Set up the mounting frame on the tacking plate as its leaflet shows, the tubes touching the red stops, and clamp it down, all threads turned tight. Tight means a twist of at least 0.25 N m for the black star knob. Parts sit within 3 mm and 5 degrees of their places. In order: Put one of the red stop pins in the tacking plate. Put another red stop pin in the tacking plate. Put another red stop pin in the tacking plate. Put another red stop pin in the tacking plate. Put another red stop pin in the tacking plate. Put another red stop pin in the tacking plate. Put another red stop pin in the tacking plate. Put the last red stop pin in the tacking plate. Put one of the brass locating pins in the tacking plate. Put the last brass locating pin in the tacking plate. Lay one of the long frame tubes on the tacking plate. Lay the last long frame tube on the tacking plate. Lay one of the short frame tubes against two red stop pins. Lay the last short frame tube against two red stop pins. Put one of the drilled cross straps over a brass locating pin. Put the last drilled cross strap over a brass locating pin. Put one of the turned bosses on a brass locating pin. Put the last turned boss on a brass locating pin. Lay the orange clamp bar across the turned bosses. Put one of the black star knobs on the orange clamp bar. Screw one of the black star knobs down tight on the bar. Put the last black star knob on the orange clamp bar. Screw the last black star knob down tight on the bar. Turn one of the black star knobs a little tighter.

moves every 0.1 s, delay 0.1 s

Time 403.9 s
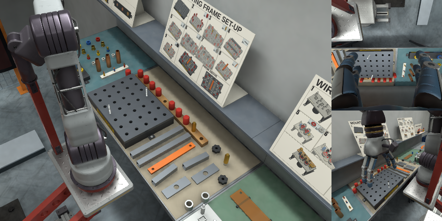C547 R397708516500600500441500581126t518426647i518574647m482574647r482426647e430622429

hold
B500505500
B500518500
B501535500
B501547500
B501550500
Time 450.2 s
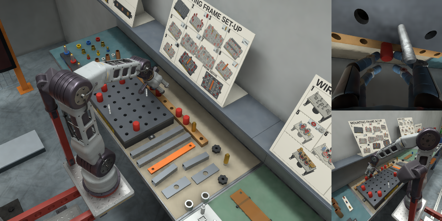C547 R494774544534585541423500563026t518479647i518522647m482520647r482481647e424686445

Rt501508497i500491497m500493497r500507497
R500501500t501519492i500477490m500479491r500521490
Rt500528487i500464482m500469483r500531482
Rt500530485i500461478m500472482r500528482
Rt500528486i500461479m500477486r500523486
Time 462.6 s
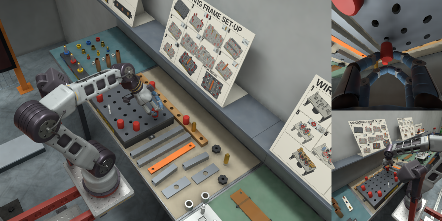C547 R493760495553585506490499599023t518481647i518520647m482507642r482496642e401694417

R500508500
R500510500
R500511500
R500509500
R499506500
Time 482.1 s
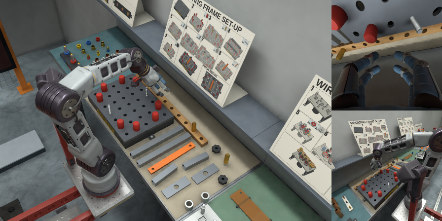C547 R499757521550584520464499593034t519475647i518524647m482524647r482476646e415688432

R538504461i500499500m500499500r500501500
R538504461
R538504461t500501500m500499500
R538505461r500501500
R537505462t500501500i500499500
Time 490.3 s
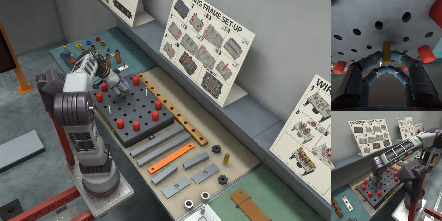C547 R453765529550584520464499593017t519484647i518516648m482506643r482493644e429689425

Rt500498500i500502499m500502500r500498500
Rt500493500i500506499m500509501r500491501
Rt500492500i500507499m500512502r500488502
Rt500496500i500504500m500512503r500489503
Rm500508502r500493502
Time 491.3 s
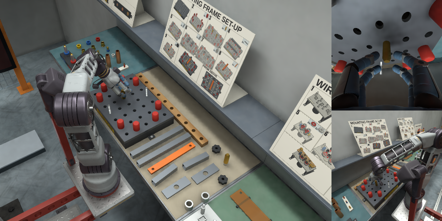C547 R453764529550584520464499593030t519477647i518523647m482521646r482478646e429689424

R516465488
R528476478
R537490471
R542499467501500499500
R542504466
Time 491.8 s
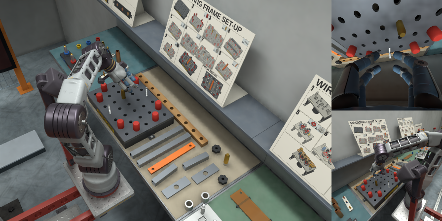C547 R465750521549585521464499593030t519477647i518523647m482522646r482478646e423692414

R543505465500501498500
R543506466
R543506466
R543506466500500499500
R544505466500500498500
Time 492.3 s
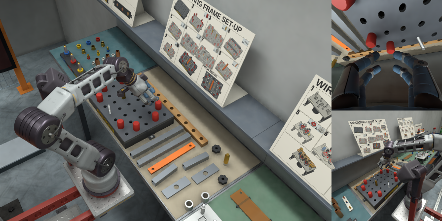C547 R488753503550584521464498593030t519477647i518523647m482522646r482478646e401696413

R544505466
R544506466
R544506466
R544505466500500498500
R544505466m500501500
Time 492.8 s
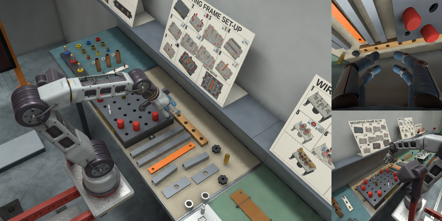C547 R511755486551583522464498593030t519477647i518523647m482522646r482478646e392693435

R544506466
R544506466500501499500
R543506466
R544505466
R544505467500501498500
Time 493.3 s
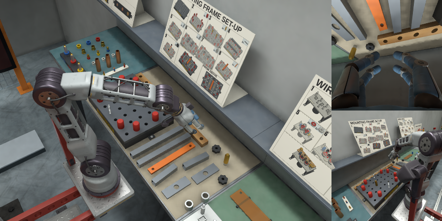C547 R535758468553582522464498593030t519477647i518523647m482523646r482478646e409687449

R544505467
R543505466
R542505467500500499500
R536505472
R529507478
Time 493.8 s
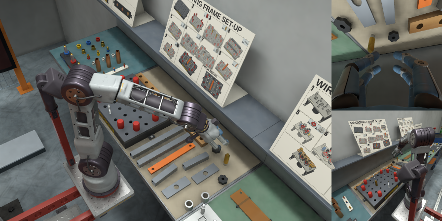C547 R558760450554581522464499593030t519477647i518523647m482523646r482478646e433686449

R518510486
R509513493
R503509498
R501504499499500499500
R500500500
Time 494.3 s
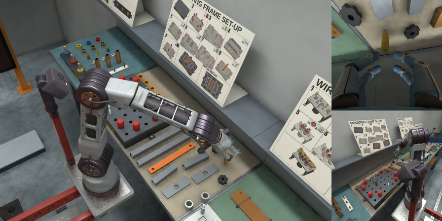C547 R567765444555581522464499593030t519477647i518523647m482523646r482478646e444687447

hold
R500501500
R500509500
R499517499
R499518499
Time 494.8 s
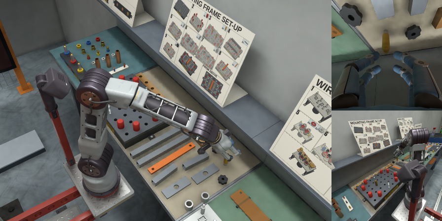C547 R567767444555581522464500593030t519477647i518523647m482523646r482478646e444687447

R500514499
R500509500
hold
hold
Rt500502500i500498500m500499500r500501500
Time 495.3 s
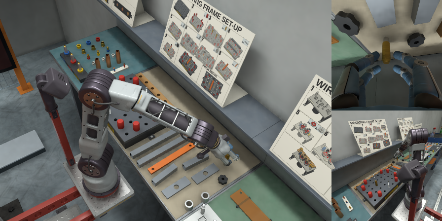C547 R567773443555581522464500593030t519477647i518523647m482523646r482478646e446687446

Rt500506500i500495500m500495500r500505500
Rt500509500i500492500m500492500r500508500
Rt500510500i500490500m500489500r500511500
Rt500505500i500495500m500495500r500505500
Rt500500499i500500499m500495500r500505500
Rt500507497i500490496m500493497r500506497
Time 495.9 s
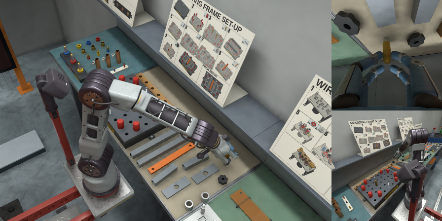C547 R567773443555581522464500593016t519485648i518517648m482514647r482487647e446687446

Rt500517492i500476489m500480490r500520490
Rt500526487i500465481m500471482r500529482
Rt500527485i500463478m500473482r500527482
Rt500526486i500463479m500475484r500525484
Ri500464479m500476485r500524485
Rt499525487
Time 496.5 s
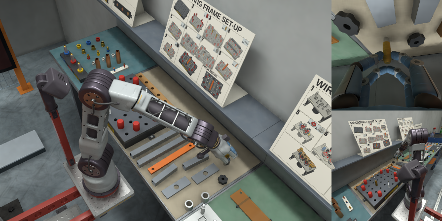C547 R567773443555581522464500593012t519487646i518515646m482505643r482495642e446687446

hold
hold
R500489500
R500476500
R498461501
